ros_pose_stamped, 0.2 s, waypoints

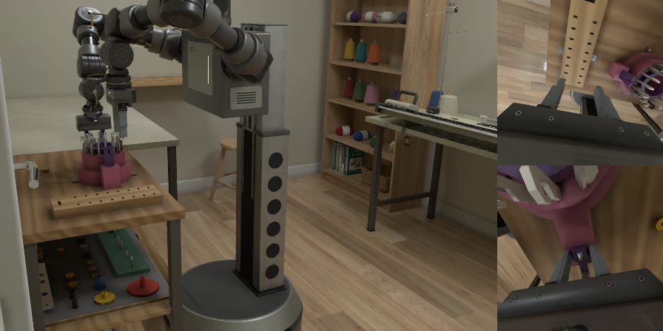R 471 -145 64, 0 0 -100, 100 -3 0, 35. L 473 240 212, 0 0 -100, -2 -100 0, 55. Base. Camera 807 1631 531, -45 -85 -29, -88 47 2
right_pose: {position: {x: 0.4714, y: -0.1451, z: 0.0645}, orientation: {x: -0.719, y: -0.695, z: 0.001, w: 0.000}}
right_gripper: {position: 0.0351}
left_pose: {position: {x: 0.4729, y: 0.2399, z: 0.2122}, orientation: {x: 1.000, y: -0.012, z: 0.002, w: 0.001}}
left_gripper: {position: 0.0549}
base: {forward: 0.0000, left: 0.0000, turn_left: 0.000}

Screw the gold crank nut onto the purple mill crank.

right_pose: {position: {x: 0.4850, y: -0.1446, z: 0.1352}, orientation: {x: -0.719, y: -0.695, z: 0.000, w: 0.003}}
right_gripper: {position: 0.0401}
left_pose: {position: {x: 0.4727, y: 0.2398, z: 0.2123}, orientation: {x: 1.000, y: -0.011, z: 0.002, w: 0.001}}
base: {forward: 0.0008, left: 0.0000, turn_left: -0.001}
